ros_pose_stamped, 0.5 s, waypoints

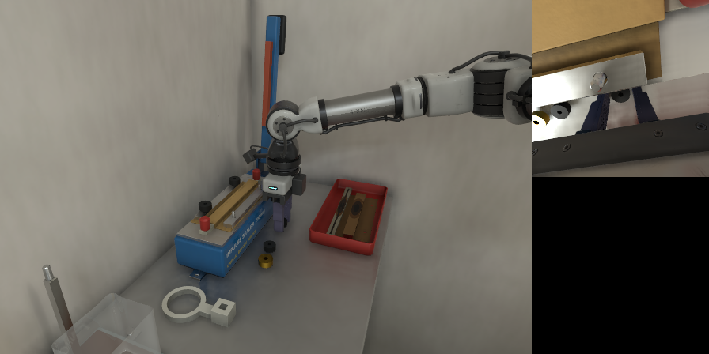R 777 -79 15, 0 0 -100, 38 -93 0, 33. Base. Camera 345 405 428, 64 -64 -43, -71 -71 0
pose: {position: {x: 0.7767, y: -0.0789, z: 0.0146}, orientation: {x: 0.981, y: 0.192, z: -0.001, w: 0.001}}
gripper: {position: 0.0327}
base: {forward: 0.0000, left: 0.0000, turn_left: 0.000}

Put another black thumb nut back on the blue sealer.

pose: {position: {x: 0.7767, y: -0.0788, z: 0.0205}, orientation: {x: 0.980, y: 0.199, z: 0.000, w: 0.001}}
gripper: {position: 0.0127}
base: {forward: 0.0001, left: 0.0000, turn_left: -0.001}
